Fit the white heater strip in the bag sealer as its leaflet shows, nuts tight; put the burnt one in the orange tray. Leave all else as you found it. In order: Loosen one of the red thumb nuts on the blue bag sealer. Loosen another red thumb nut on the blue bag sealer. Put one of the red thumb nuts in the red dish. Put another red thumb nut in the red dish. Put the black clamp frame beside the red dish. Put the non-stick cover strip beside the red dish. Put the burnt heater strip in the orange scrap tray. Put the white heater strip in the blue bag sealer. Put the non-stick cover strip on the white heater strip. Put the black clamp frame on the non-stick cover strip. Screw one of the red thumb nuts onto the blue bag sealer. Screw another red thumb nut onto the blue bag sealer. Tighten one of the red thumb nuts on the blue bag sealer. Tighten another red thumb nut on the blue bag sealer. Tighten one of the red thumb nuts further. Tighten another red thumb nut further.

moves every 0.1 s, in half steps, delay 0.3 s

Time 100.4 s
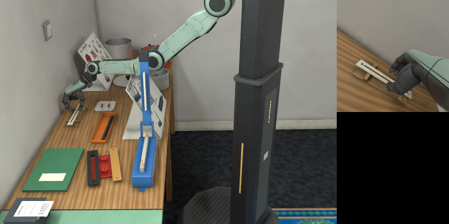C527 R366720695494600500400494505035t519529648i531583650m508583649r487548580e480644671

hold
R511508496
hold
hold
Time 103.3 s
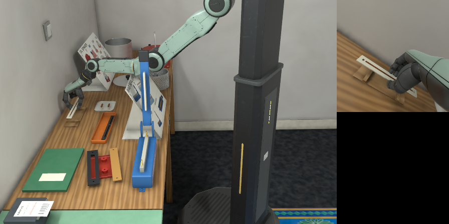C527 R366716694495600500400495505020t519536648i531575650m509576649r487551567e482646671

R529424507
R541422510
R550426513500500498500
R559426513
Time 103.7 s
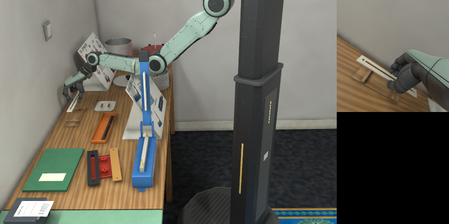C527 R369703696494600500400494505020t519536648i531575650m509576649r487551567e487650670

R565420512
R569416511500500498500
R570416515
R568414517
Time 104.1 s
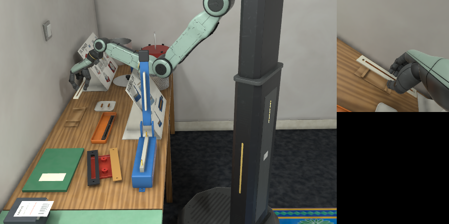C527 R381686699494600501400494505020t519536648i531575650m509576649r487551567e494656670

R568416519498502498500
R568418519
R568420515
R557434509
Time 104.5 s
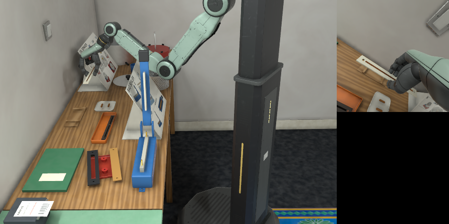C527 R394669702494600501400494506020t519536648i531575650m509576649r487551567e497658672

R542454504
R524476500
R510492500
hold
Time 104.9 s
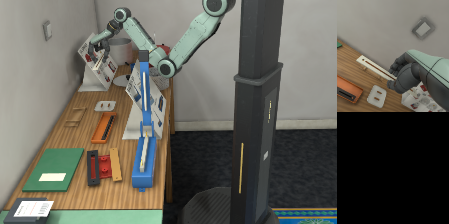C527 R408653704494600501400494507020t519536648i531575650m509576649r487551567e498657677

R502500498500500498500
R504500499
hold
Rt504524492m499488495
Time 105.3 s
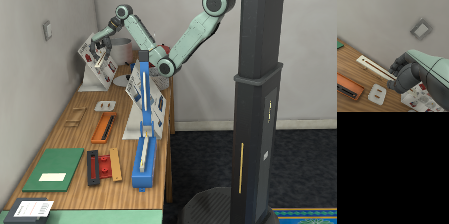C527 R409652704495600501400495507020t519536648i531575650m509576649r487551567e498657677

B499500500
B493500500
B481500500
B469500500
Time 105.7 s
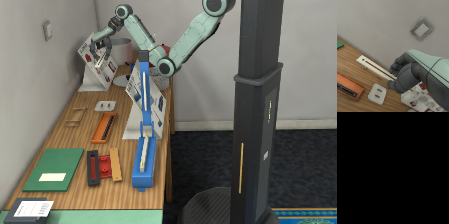C527 R409652704496600501400495507020t520536648i531575650m509576649r487551567e498657677

B459500500
B452500500
B448500500
B447500501
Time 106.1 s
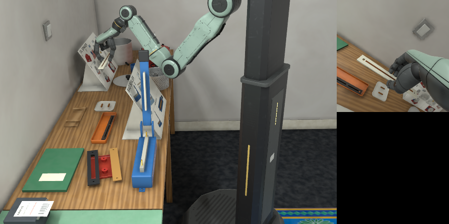C527 R416652699496600500400496506020t520536648i531575650m509576649r487551567e504656673

B448500501
B453500500
B461500500
B471500500
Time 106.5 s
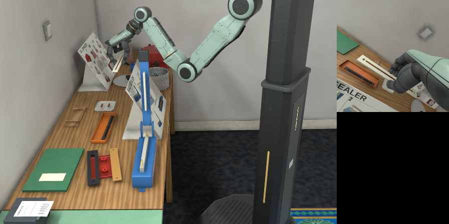C527 R438652683495600501400495506020t520536648i531575650m509576649r487551567e526657656

B483500500
hold
hold
hold
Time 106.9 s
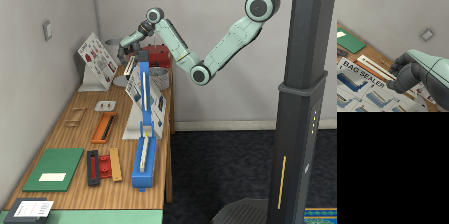C527 R448651675495600501400495506020t520536648i531575650m509576649r487551567e536657649

R502500498
hold
hold
hold
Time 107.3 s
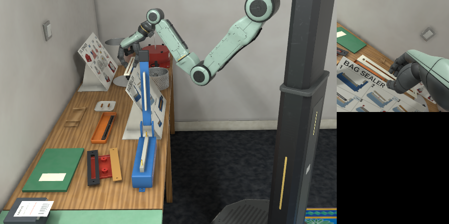C527 R448652676496600501400496506020t520536648i531575650m509576649r487551567e537657648

hold
Rt502524492
hold
R511502498
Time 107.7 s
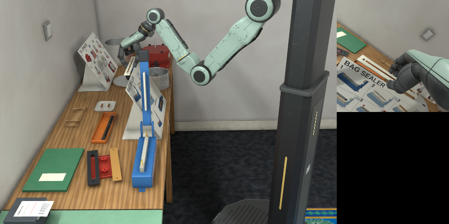C527 R448652675495600501400495506020t520536648i531575650m509576649r487551567e537657648

R527508497500498502500
R552518495499496504500
R581530489501494506500
R601538480501494504500
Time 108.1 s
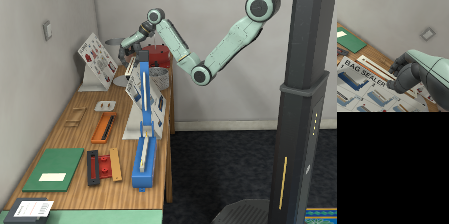C527 R449652675495600501400495506020t519536648i531575650m509576649r487551567e537657648

R605544473500494502500
R597550461
R589556450499496496500
R581558438500496490500
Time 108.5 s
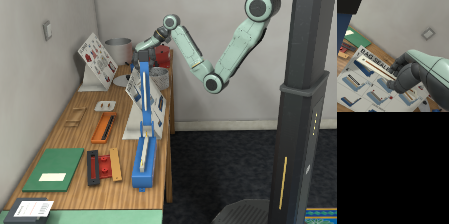C527 R467659673491600501400491502020t519536648i531575650m509576649r487551567e551666644

R569558425498496487500
R557556415499498486500
R546552407501500486500
R539546400501498486500
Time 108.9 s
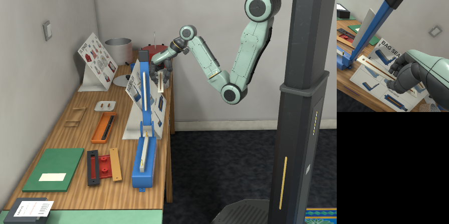C527 R486671661494600501400494499020t519536648i531575650m509576649r487551567e571675633

R534538394498498487500
R528530393498498491500
R520522396499498496500
R511514398498498498500
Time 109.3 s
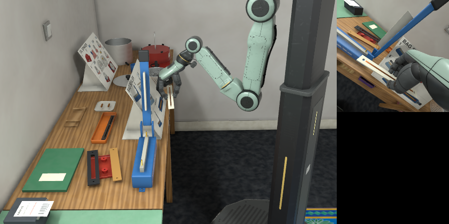C527 R496681640505600501400505499020t519536648i531575650m509576649r487551567e585678621

R500508400
R492506403
R482506403
R468504398498500502500
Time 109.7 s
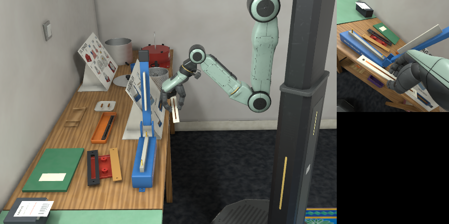C527 R500685618508600501400508498020t519536648i531575650m509576649r487551567e595679618

R456508398
R443512402497500504500
R431518414499502506500
R420526428498504510500
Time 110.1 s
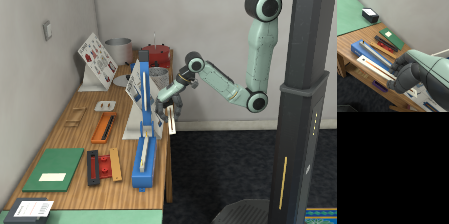C527 R494686596508600501400508498020t519536648i531575650m509576649r487551567e590678617

R416540448498504512500
R422554473497504514500
R441554491497506514500
R469540502498506512500
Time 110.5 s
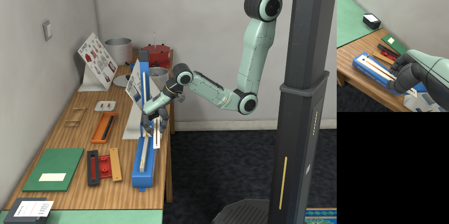C527 R478691578503600501400503500020t519536648i531575650m509576649r487551567e577677611

R491522506499504508500
hold
R502502502500502502500
R500502502
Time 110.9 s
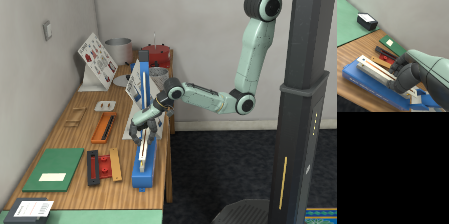C527 R467701576496600500400496503020t519536648i531575650m509576649r487551567e574677610

hold
hold
R500502500500498498500i499488497
R500504502
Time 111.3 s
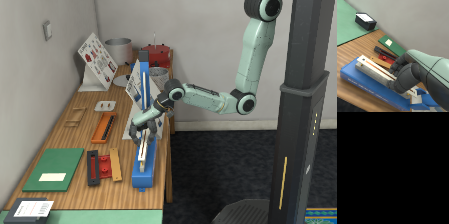C527 R466702576495600500400495504020t519536648i531575650m509576649r487551567e575677610

R500506500500502500500
R502506498502504500500
hold
R502502498
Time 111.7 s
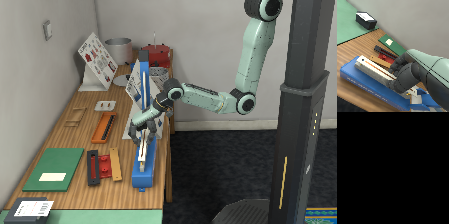C527 R466703577496600500400496504020t519536648i532575650m509576649r487551567e575677610

R502504498
R502506498
R502508498
R502510498
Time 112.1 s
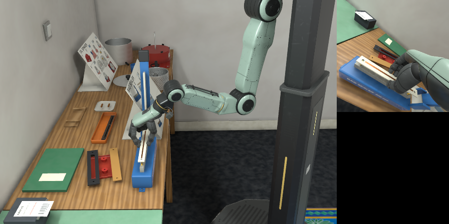C527 R466703577496600501400496505020t519536648i532575650m509576649r487551567e575677610

R502510500
R502508500
hold
hold
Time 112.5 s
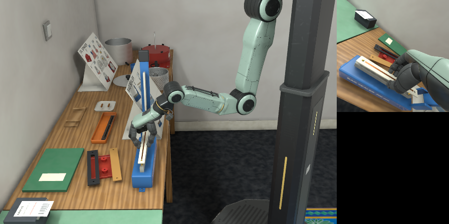C527 R466705577496600501400496505020t519536648i532575650m509576649r487551567e575677610

hold
R504502499
R507504497
hold
R502500498
hold
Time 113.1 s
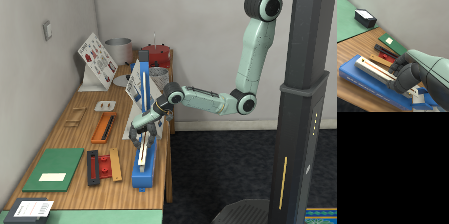C527 R466705577496600501400496505020t520536648i532575650m509576649r487551567e576677610

hold
R502504498
R502510498
R502516498
R502518498
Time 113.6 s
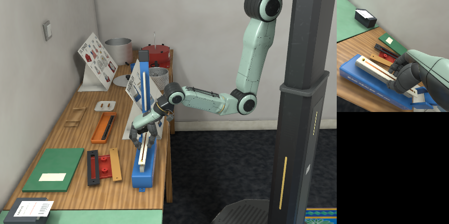C527 R467706577496600501400496505020t519536648i532575650m509576649r487551567e576677611

R502516498
R502512498
R502508498
hold
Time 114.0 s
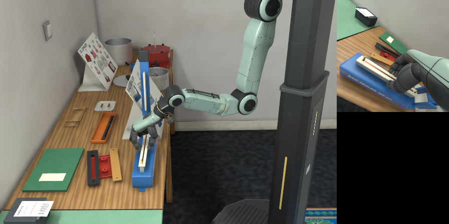C527 R467709577496600501400496505020t519536648i532575650m509576649r487551567e577677611

hold
Rt501512497i499494498m499494498
Rt500499500i500499500m500499500
Ri500501500m500501500
hold
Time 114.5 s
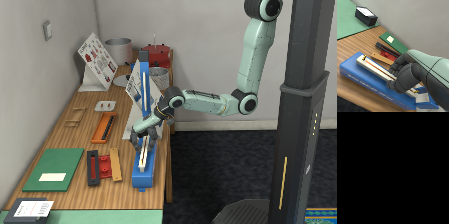C527 R467710577496600501400496505020t519536648i532575650m509576649r487551567e577677611

Rt500500499i500501500m500501500
Rt500499500i500501500m500501500
Rt500495500i500505500m500505500r500500501
Rt500491501i499511499m500510500r500498506
Rt500491500i499511499m500510500
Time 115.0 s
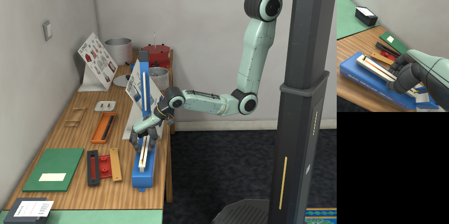C527 R467710577496600501400496505025t519534648i532577651m509578650r487551567e577677611

Rt500495500i499506499m500506500r500499506
Ri500502500r500499507
hold
R502496498r500499504
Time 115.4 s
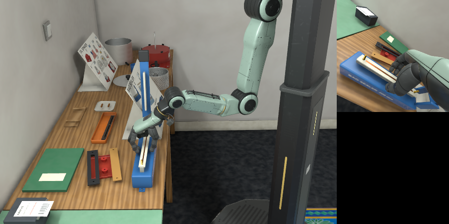C527 R467710577496600501400496505043t519525648i531587650m509587650r487549573e577677611

R502486498500502500500r500500502
R496464499
R484434499500498500500
R457440500500492500500
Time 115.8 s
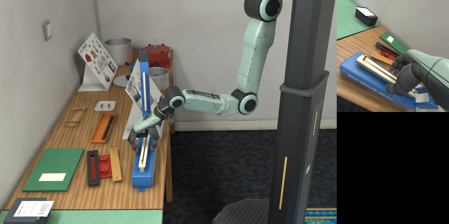C527 R467709577496600501400496505045t519525648i531588650m509588650r487548579e577677611

R420478501500484500500
R400518502500478500500
R400546504500476500500
R413566506500478502500
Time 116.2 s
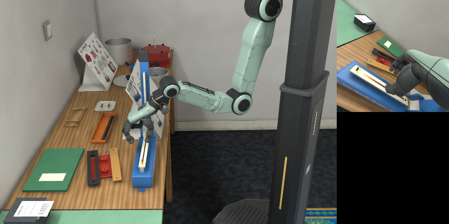C527 R460698577496600501400496502045t519525648i531588650m509588650r487549580e570676609

R429580507499484504500
R452576507499490504500
R477556504499494504500
R494534501499496504500
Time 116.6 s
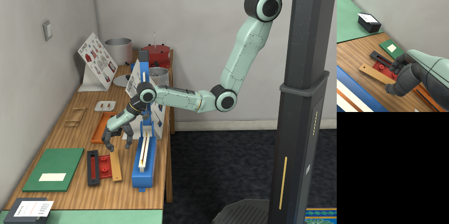C527 R439709578497600500401497485044t519525648i531588650m509588650r487549580e554670607

hold
hold
hold
hold
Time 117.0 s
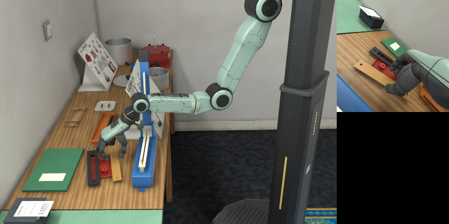C527 R433720579496600500402496480044t519525648i531588650m509588650r487549580e550668608

hold
R502502498
hold
R502502498
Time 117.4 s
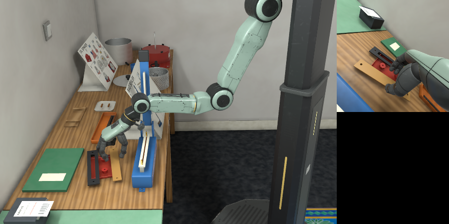C527 R433720579495600500402495480044t519525648i531588650m509588650r487549580e550669608

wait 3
R505510497498498500500t500498500i500501500m500502500
R505522497
R504530499
R504532499
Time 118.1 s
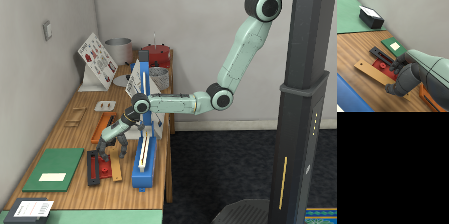C527 R433720578495600500402495480045t519525648i531588650m509588650r487549580e550669608

R504524499
R504514499
R502506498
hold
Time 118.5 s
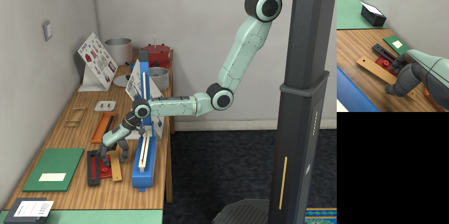C527 R434727578496600499402496479048t519523648i531589650m509590650r487549580e551669608

hold
Rt500501500i500499500m500499500
Rt500505500i500495500m500495500
Rt500508500i500492500m500492500
Rt500511500i500489500m500489500
Rt500510500i500489500m500489500
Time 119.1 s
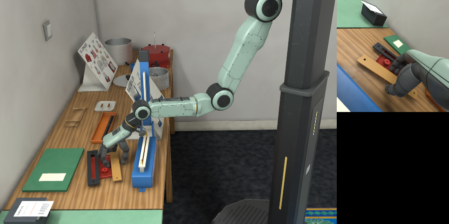C527 R434728578496600499402495479047t519523648i531589650m509590650r487549580e551669608

Rt500498500i499499500m500496500
Rt501505499i499499499m499499499r500500499
Rt502512497i499497498m499498498r500500496
Rt502517496i499494498m499496497
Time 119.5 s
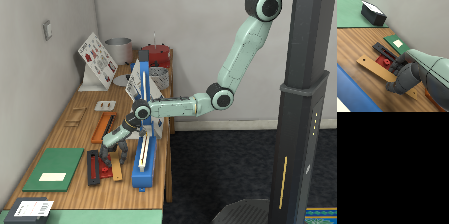C527 R434727578496600499402495480032t519529649i532580651m509580651r487549580e551669608

R502496498r500500496
R502488498t501515497i499491499m500492498r500500497
R502480498500498500500i499491498r500500497
R502476500r500500497
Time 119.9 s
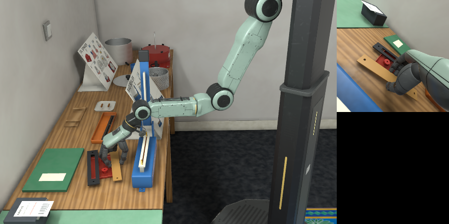C527 R434727578496600499402496479031t520531648i531581650m508581649r487549576e551669608

R500478500m500493498r500501497
R500484498
Rt501516496i499493498r500501497
hold
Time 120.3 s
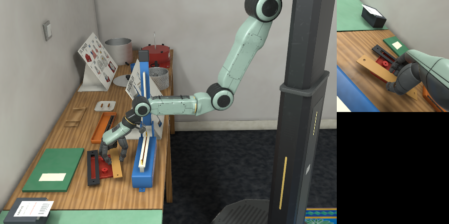C527 R434723578496600499402496479031t519530649i531580650m508580650r487549572e551669608

R502500500r500501497
hold
hold
R502500498
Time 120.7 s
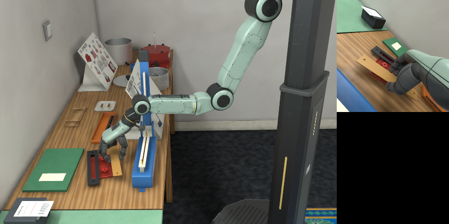C527 R434722578496600499402496479031t519530649i531580650m509580650r487550569e550669608

R502492498
R504480499
R517460497500502500500
R536442494500508498500
R555432488500514498500
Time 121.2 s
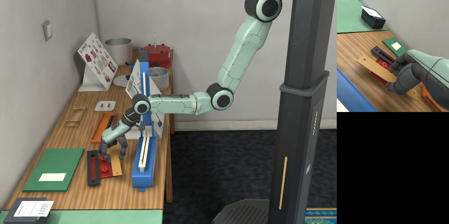C527 R434720578496600499402496479031t519530649i531580650m509580650r487551568e551669608

R571436481502518498500
R581444481502518498500
R587452490500516498500
R587470500500514498500
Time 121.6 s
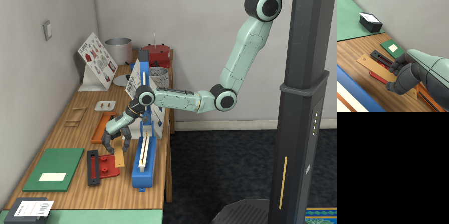C527 R441709577496600499401496485031t519530649i531580650m509580650r487551568e555671608

R580494505500512498500
R560510503501510496500
R528518501503508496500
R509518498502504498500
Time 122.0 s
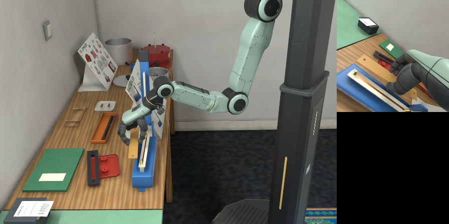C527 R461698576495600500400495498031t519530649i531580650m509580650r487551568e571676609

hold
R502504498
hold
hold
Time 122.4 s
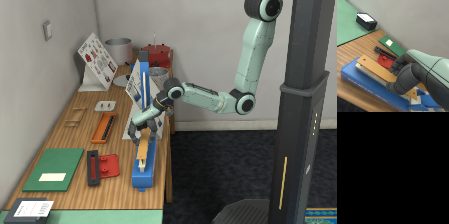C527 R466701576496600501400496503031t519530649i531580650m509580650r487551568e574677610

R502502498500498500500
R502504498
R502504500
R502504498500502502500
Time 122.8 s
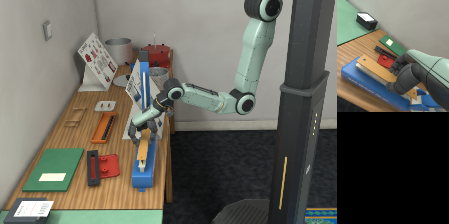C527 R466702576497600501400497503031t519530649i531580650m509580650r487551568e574677610

R502504498500504502500
R502506498500502500500
hold
R502504498
